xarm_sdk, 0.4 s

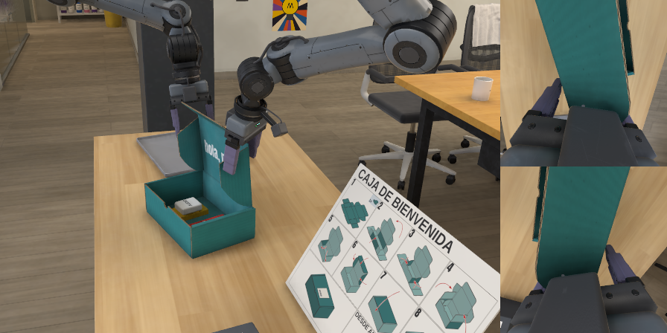R 233 -97 209, 13 22 -97, 99 -11 11, 76. L 342 91 209, -13 -22 -97, -57 81 -11, 76. Base. Camera -766 -605 706, 82 40 -42, 44 -90 2
right.set_servo_cartesian([232.7, -96.8, 209.4, 173.5, -13.6, 85.2])
right.set_gripper_position(683)
left.set_servo_cartesian([341.8, 90.7, 209.1, -173.6, -13.4, -146.2])
left.set_gripper_position(684)
base.move(0.0, 0.0, 0.0)

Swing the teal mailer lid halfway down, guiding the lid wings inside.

right.set_servo_cartesian([204.1, -77.7, 173.5, 172.5, -13.1, 88.4])
left.set_servo_cartesian([311.3, 106.0, 172.9, -172.9, -13.3, -149.4])
base.move(-0.1, -0.1, 0.0)
